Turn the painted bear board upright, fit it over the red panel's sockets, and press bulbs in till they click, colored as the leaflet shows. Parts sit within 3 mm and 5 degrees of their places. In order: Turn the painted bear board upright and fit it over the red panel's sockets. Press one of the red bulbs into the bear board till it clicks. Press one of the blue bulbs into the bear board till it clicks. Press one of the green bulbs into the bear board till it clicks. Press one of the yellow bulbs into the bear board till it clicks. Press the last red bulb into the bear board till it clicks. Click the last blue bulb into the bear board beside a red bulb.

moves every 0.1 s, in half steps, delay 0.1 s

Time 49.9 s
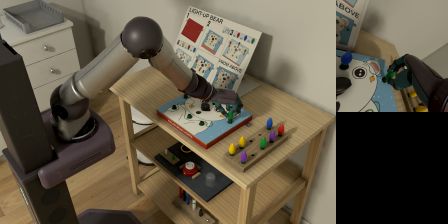C537 R553702509526596504595473515012t515532624i524559625m505559624r490543556l478541551e485595447

Rt502520493i497489496m500493497
Rt503523491i498488495m499492496
Rt503524491i498487495m499491496
Rt502518494i498490497m500494497
R497496500t501506498i499497499m500498499
Rt500499500i499501500m500501500
R497488500t500497500i500503500m500504500
R496476499t500495500i500505500m500506500
R497464498t500485499i500517499m501517500r500499502l500500503
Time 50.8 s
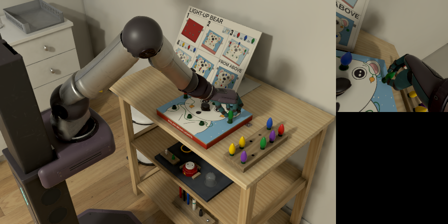C537 R553701509527596504595473515017t514529624i523561626m505562624r490543556l478541551e484594448

R497456493t500488500m501514501r500498506l500499503
R495456476500502500500r500499504l501498506e460468491
R494458451501506498500t501498500i500504500e454468479
R489468413500510497500t501500500r500498503l500500503e445470463
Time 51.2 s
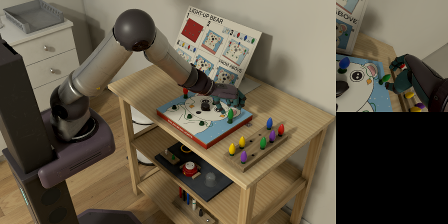C537 R553696508527596504595473514044t514517624i523576625m506576625r490541561l478540555e480590448

R485478381498514496500r500498504l500500502e439472451
R483488357496516495500l500500502
R481494348497518493500r500500502
R481502356497516493500r500501501
